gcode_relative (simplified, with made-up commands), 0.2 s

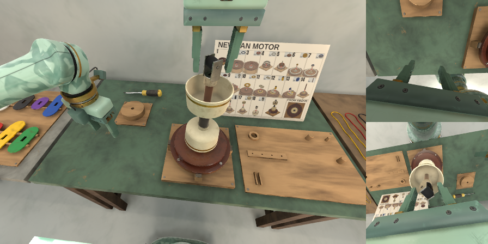R 436 -22 346, 1 0 -100, -8 100 0, 52. L 407 265 140, 0 -1 -100, -27 -96 1, 60. Base. Head 6 50. Camera 162 8 496, 64 6 -77, 10 -100 0

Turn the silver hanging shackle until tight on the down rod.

T1 G91 G1 X-0.4 Y0.3 Z-0.1 A-0.1 B0.0 C7.3 S51.8
